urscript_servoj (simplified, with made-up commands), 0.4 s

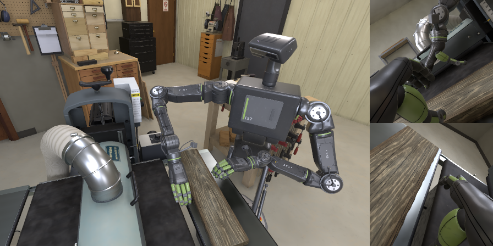R joints 74 69 -99 111 78 -31 4, 433 -232 47, -4 8 -100, 75 66 2, 96, tips 15 -36 107, 21 129 108, 4 130 108, -12 131 105, -31 125 84. L joints 20 28 -78 127 -35 -42 61, 313 -104 88, 47 -52 -72, -48 53 -69, 58, tips 15 -11 124, 21 -83 126, 4 -84 125, -12 -84 121, -27 -82 111. Torso joints 464. Camera 998 4 769, -79 -34 -52, -42 91 5
right: servoj([1.2990, 1.2031, -1.7364, 1.9437, 1.3636, -0.5497, 0.0701])
right: rq_move(0)
right: set_thumb([0.015, -0.036, 0.107])
right: set_index([0.021, 0.129, 0.108])
right: set_middle([0.004, 0.130, 0.108])
right: set_ring([-0.012, 0.131, 0.105])
right: set_little([-0.031, 0.125, 0.084])
left: servoj([0.3532, 0.4906, -1.3645, 2.2161, -0.6193, -0.7296, 1.0560])
left: rq_move(102)
left: set_thumb([0.015, -0.011, 0.124])
left: set_index([0.021, -0.083, 0.126])
left: set_middle([0.004, -0.084, 0.125])
left: set_ring([-0.012, -0.084, 0.121])
left: set_little([-0.027, -0.082, 0.111])
set_torso([0.464])

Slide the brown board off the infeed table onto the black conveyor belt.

right: servoj([1.2564, 1.1603, -1.8090, 1.9049, 1.2610, -0.4538, 0.1358])
right: set_thumb([0.015, -0.035, 0.107])
right: set_little([-0.030, 0.124, 0.084])
left: servoj([0.2851, 0.4670, -1.3379, 2.0923, -0.7312, -0.6221, 1.1292])
left: rq_move(101)
left: set_thumb([0.015, -0.010, 0.124])
left: set_little([-0.027, -0.086, 0.110])
